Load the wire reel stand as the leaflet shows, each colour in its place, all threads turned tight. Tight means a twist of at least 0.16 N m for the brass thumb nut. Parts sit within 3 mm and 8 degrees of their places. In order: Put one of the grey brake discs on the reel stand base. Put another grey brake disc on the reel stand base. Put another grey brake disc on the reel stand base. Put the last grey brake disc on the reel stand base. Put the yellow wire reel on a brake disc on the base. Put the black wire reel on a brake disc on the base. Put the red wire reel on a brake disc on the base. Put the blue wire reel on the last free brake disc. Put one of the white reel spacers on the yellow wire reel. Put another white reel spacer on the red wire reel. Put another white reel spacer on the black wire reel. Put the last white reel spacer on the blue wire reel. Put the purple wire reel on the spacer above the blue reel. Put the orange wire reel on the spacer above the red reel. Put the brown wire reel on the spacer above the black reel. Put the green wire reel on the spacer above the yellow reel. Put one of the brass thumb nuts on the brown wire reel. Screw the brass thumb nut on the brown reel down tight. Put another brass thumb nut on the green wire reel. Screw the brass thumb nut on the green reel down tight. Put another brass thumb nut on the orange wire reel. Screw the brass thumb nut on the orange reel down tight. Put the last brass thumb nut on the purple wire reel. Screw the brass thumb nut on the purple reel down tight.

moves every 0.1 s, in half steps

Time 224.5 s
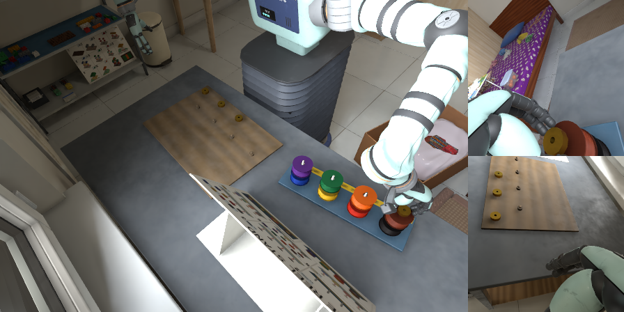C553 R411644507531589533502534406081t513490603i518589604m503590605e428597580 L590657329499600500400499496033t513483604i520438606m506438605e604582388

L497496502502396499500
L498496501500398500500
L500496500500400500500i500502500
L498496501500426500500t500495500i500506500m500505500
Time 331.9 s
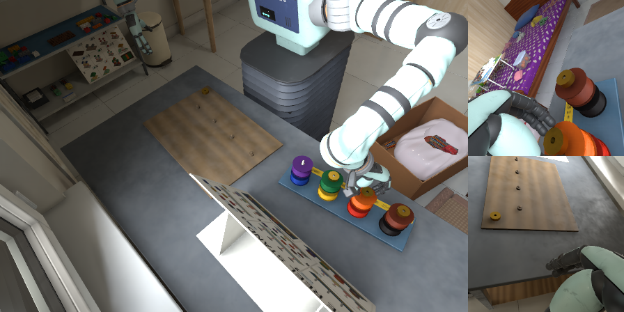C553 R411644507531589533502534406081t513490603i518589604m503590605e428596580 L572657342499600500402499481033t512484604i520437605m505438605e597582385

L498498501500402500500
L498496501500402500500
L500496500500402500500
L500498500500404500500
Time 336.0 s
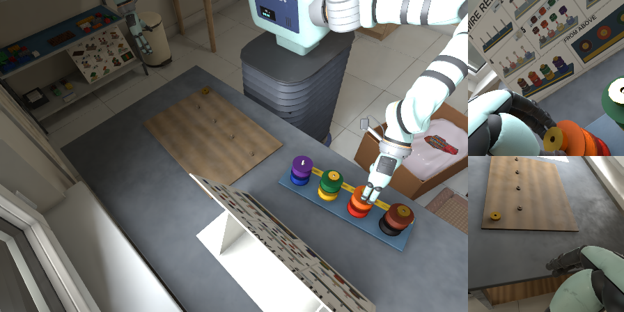C553 R411644507531589533502534406081t513490603i518589604m503590605e428597579 L572658342500600501538499592023t512478604i519442605m505444606e630579409

L501498504500412500500i500497500m500497500
L501496502497402500500t500505500i500495500m500495499
L500496500497398500500m500494499
L500496500500398500500t501503500i500499500
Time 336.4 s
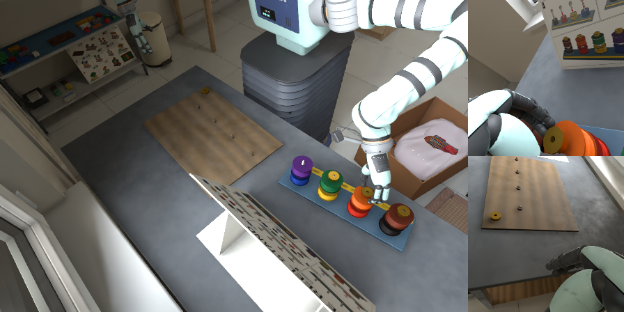C553 R411644507531589533502534406081t513490603i518589604m503590605e428597579 L572657342499600500466500594032t512482604i520437605m505438605e623579402

L501496502500400500500m500498500
L500498503499400498500e427502445
L498498504500398497500t500501500
L498494501500398497500
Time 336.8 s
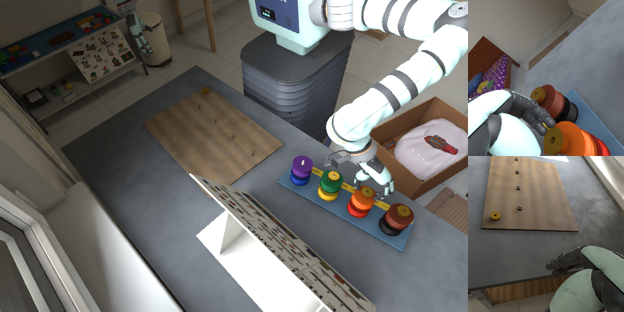C553 R411644507531589533502534406081t513490603i518589604m503590605e428597580 L572657342499600500411499545033t513483604i519438605m505437605e610580391

L500498503502398499500i501500500
L500496503500400500500
L500496503499400498500
L498496501502402499500
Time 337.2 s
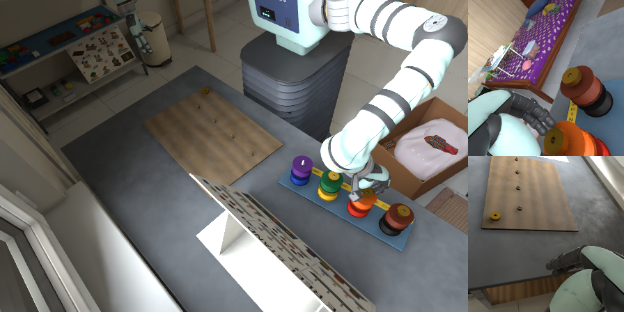C553 R411644507531589533502534406081t513490603i518589604m503590605e428596580 L572657343500600500405500470033t513484604i520438605m505437605e597582385

L498498501502402499500
L500498500500402500500
L500498500500402500500
L501498502500404500500
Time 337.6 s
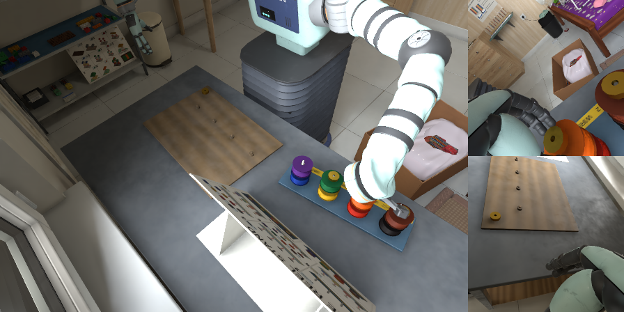C553 R411644507531589533502534406081t513490603i518589604m503590605e428596580 L571657342500600500452500412033t513484604i520438605m505437605e591588382

L501496502498404501500
L503496500498404501500i500501500
L503496500500428500500t500496500i500505500m500504500
L503496500501468502500
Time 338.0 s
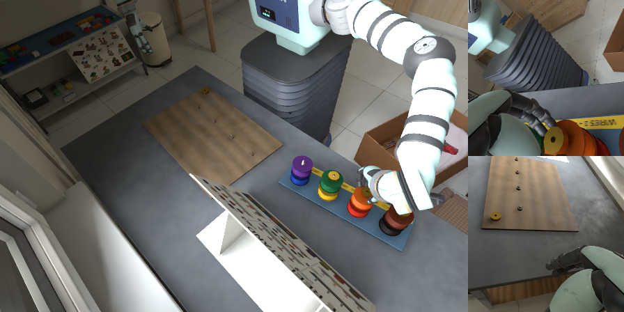C553 R411644507531589533502534406081t513490603i518589604m503590605e428596580 L572657342500600500511500401030t513482604i520441605m505439605e595592382

L501498502t500496500i500505500m500505500
Lt500496500m500504500
Li499500500m500504500
Lt500497500m500504500
Li499504499m500501499
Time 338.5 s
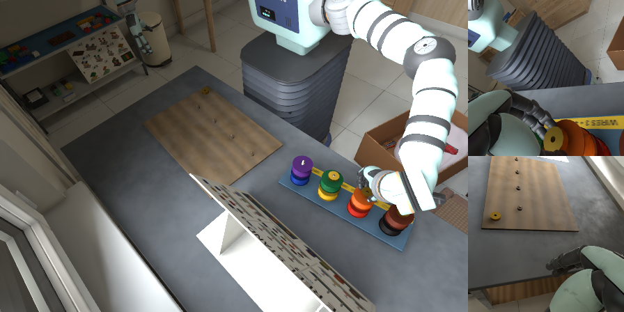C553 R411644507531589533502534406081t513490603i518589604m503590605e428597580 L572657342500600500511500401023t513479604i520441606m505444605e596592382

L501498504499526498500t500493499i499507499m500502499
L501498504497568500500t500492498m500503499
L500498503500592500500t500491498i500507499m500504499
L500496503500598500500t500490497i500507498m500504499
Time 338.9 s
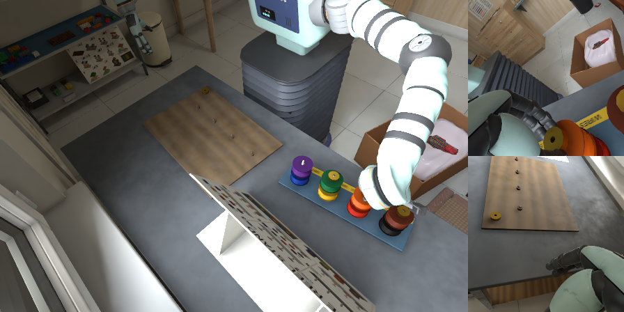C553 R411644507531589533502534406081t513490603i518589604m503590605e428597580 L572657342500600500460500408021t513478604i520443606m505444605e592590382

L502498503500600500500t500489497i499508498m500505498
L502498503500600500500t500488497i498509498m500506498
L502496503499600498500
L502496503499600498500
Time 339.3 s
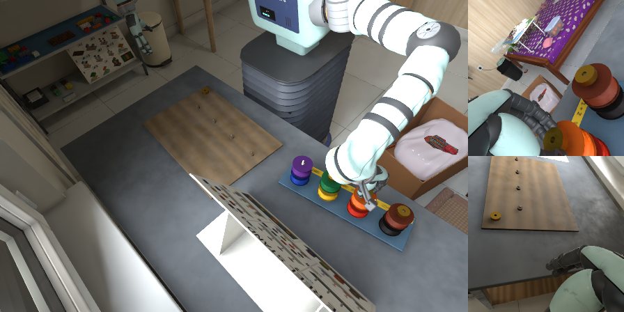C553 R411644507531589533502534406081t513490603i518589604m503590605e428596580 L572657342500600500407500462021t513478604i520444606m505445605e595585383

L502498503500598500500
L504498502500598500500
L503496500500596500500
L503498500500596500500
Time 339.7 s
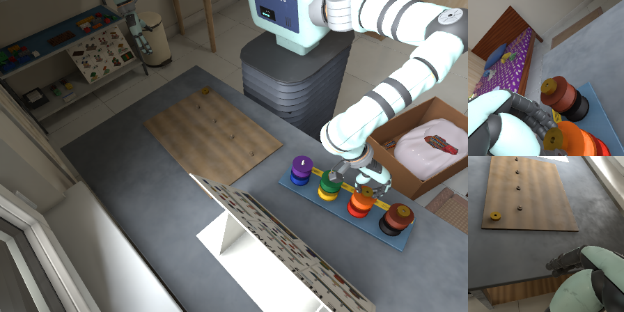C553 R411644507531589533502534406081t513490603i518589604m503590605e428597580 L572657342500600500407500537021t513478604i520444606m505445605e604581388

L503498500500598500500
L503496500500598500500
L503498500501596502500
L503498500501596502500
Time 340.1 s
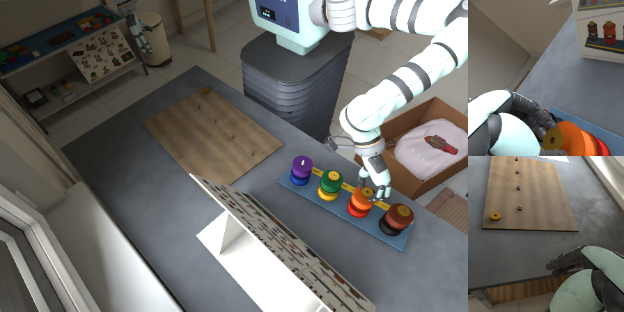C553 R411644507531589533502534406081t513490603i518589604m503590605e428597580 L572657342501600500458500591021t513478604i520444606m505445605e618580397

L504498502501598502500e557500553
L503498500501598502500
L503498500501596502500
L504498502501594502500
